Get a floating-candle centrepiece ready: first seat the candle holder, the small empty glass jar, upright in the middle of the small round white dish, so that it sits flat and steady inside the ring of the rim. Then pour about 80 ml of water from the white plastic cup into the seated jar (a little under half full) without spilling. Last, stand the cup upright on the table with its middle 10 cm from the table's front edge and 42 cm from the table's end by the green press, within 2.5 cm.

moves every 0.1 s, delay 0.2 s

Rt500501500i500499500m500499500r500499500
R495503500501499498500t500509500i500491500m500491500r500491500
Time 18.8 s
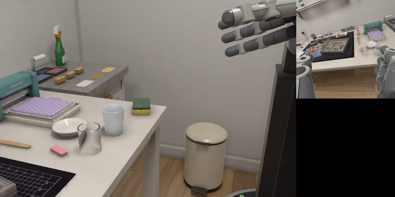C522 R542516388406530513523533591152t500408676i530590678m500590678r470590678e603410428

R487508499503497495500t500512500i500488500m500488500r500488500
R477514499504494492500t500511500i500489500m500489500r500489500
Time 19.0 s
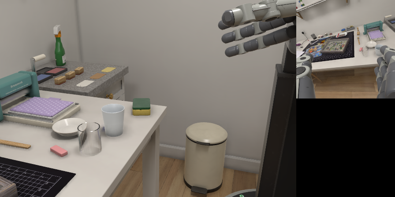C522 R542516388406530513523533592152t500408676i530589678m500589678r470589678e603410428

R469519499505492490500t500508499i500490499m500490499r500490499
R464522500506490488500t500507499i500489499m500489499r500489499
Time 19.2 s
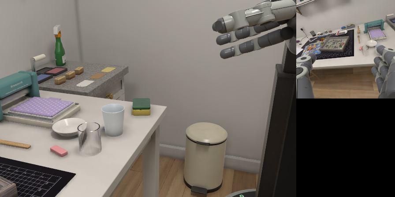C522 R538519387407534511522529593140t500417677i530580679m500580679r470580679e602410429

R461524501506489487500t500507499i500489499m500489499r500489499
R459524504506488488500t500507500i500495500m500495500r500495500e481502520
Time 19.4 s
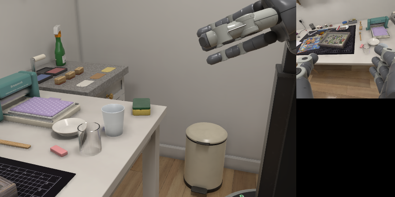C522 R531524387409541507518524595130t500421676i530574678m500574678r470574678e599410431

R458524507506487488500t500507500i500495500m500495500r500495500e480504521
R458523510506486488500t500508500e481504521
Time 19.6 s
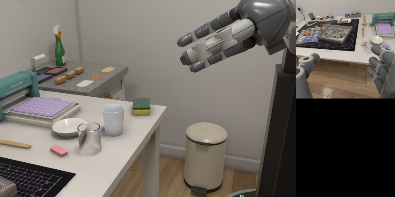C522 R522529387413549502512517598119t500425676i530567678m500567678r470567678e596410434

R459523512506485489500t500501501i500496501m500496501r500496501e480505521
R460522515505485490500t500512502i500491501m500491501r500490501e479507521
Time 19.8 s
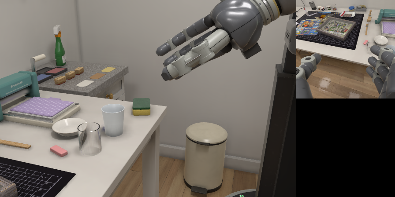C522 R513535389418557497504512599114t500429676i530566678m500566678r470566678e591411438

R460522517505485490500t500503500i500499500m500499500r500499500e478509521
R461521520505485490500t500509500i500496500m500496500r500496500e478510522
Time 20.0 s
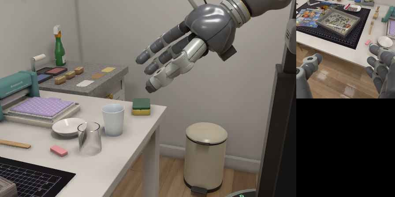C522 R504540391423563491494507600110t500431676i530564678m500564678r470564678e586413442

R463521523505484491500t500499498i500504499m500504499r500504499
R465520526505484492500t500498499i500503500m500503500r500503500
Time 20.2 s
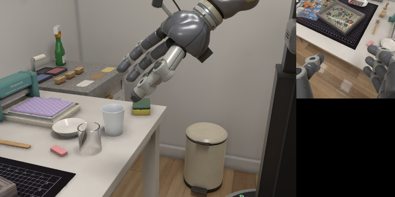C522 R495545395429569486484504599101t500436677i530560678m500560678r470560678e581415447

R467520528505484492500
R470519530505484492500
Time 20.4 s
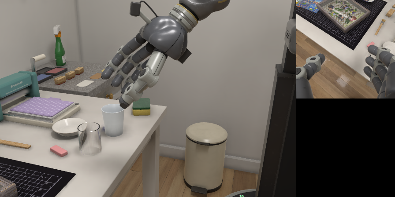C522 R488550400436574481472501596101t500437676i530561678m500561678r470561678e576417451

R472518532505485492500
R474518534505485492500
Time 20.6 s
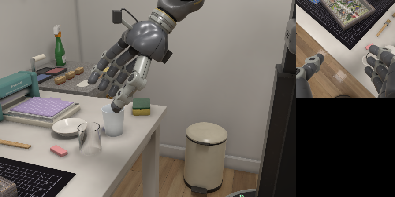C522 R481554406443579477461499592105t500435676i530563678m500563678r470563678e571420455

R477518535505484492500
R480518535505485492500
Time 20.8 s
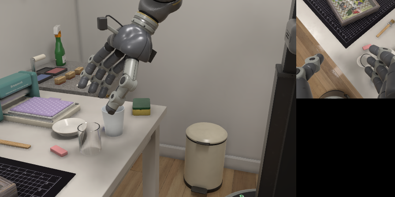C522 R475558413451583474450498587106t500435676i530564678m500564678r470563678e567424458

R482519534504487492500
R484521529503490494500
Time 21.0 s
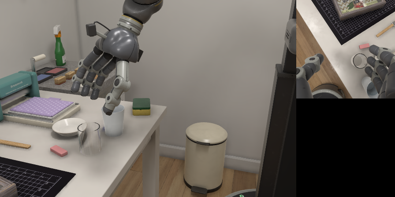C522 R470563421459587472440498580106t500435676i530564678m500564678r470563678e563428461

R487523522503493496500
R490521515502496498500
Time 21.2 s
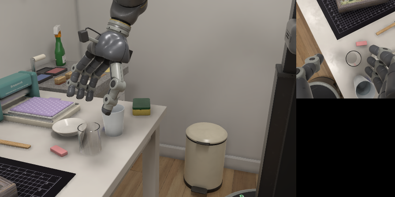C522 R466567428467590471433499574106t500435676i530564678m500564678r470563678e558433463

R493517507
R496510503500500500500
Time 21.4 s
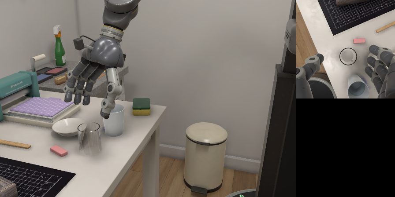C522 R464572433471591471429500571106t500435676i530564678m500564678r470563678e554438465

R499504501
hold
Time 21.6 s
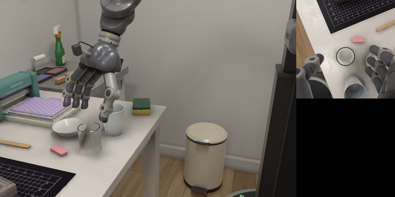C522 R462576434471591471429500570106t500435676i530564678m500564678r470563678e551442466

hold
R500500499t500503500
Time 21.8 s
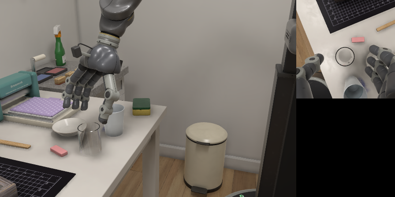C522 R462576434472591471429500570106t500435676i530564678m500564678r470563678e551443466

R499506498t500511500i500491500m500491500r500491500
R498513497t500513500i500489500m500489500r500489500
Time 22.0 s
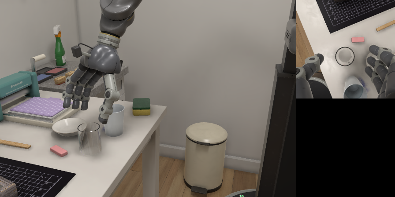C522 R462576434471591471429500570106t500435676i530564678m500564678r470563678e551443466

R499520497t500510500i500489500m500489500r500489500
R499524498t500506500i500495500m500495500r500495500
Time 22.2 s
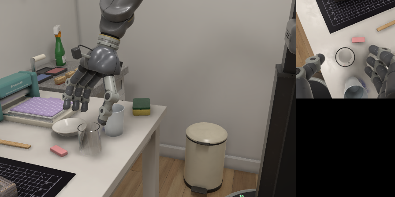C522 R462578433471591471429500570097t500439676i530560678m500560678r470560678e550444466

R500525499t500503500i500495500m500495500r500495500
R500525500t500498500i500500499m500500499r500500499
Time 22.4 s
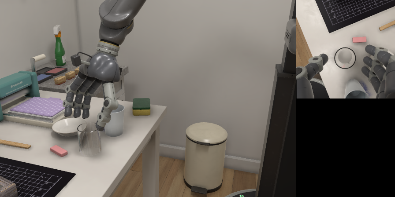C522 R462583433472591471429500570084t500446676i530553678m500553678r470553678e548446466

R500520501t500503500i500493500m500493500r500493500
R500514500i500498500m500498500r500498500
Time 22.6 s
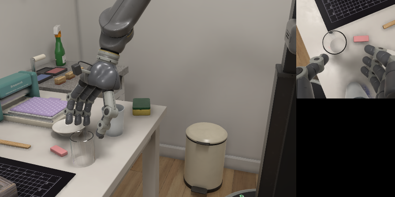C522 R462587433472591471429500570082t500447676i530552678m500552678r470552678e546450466

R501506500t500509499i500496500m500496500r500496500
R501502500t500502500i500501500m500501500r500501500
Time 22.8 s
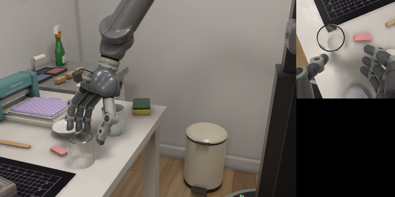C522 R462592433472591471429500570081t500446676i530551678m500551678r470550678e544454467

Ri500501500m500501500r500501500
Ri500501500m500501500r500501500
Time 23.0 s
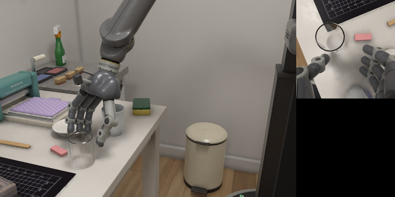C522 R462594433471591471429500570074t500451676i530548678m500548678r470548678e544455467

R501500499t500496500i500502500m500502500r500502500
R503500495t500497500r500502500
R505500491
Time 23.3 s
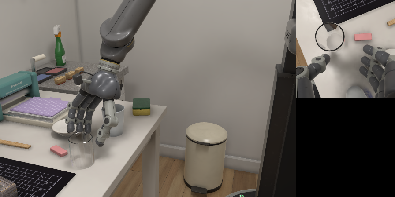C522 R462594433471591471429500570075t500450676i530549678m500549678r470548678e544455467

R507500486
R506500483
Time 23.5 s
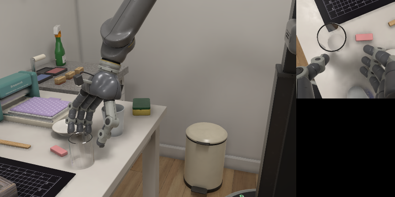C522 R462594431471591471429500570078t500448676i530550678m500550678r470550678e544455466

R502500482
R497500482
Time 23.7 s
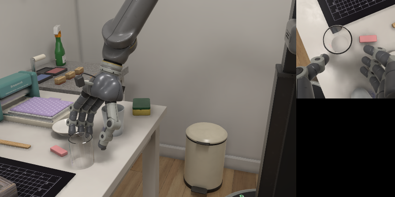C522 R464594428471591471429500570079t500448676i530550678m500550678r470550678e544454465

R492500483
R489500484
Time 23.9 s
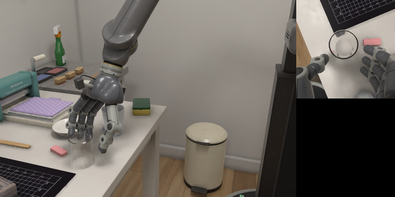C522 R464594424471591471429500570079t500448676i530550678m500550678r470550678e544454462

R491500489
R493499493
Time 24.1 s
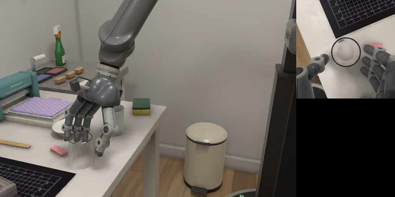C522 R462594420471591471429500570079t500448676i530550678m500550678r470550678e544455459

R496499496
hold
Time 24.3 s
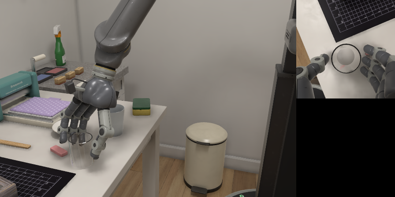C522 R460594418472591471429500570079t500448676i530550678m500550678r470550678e543456456

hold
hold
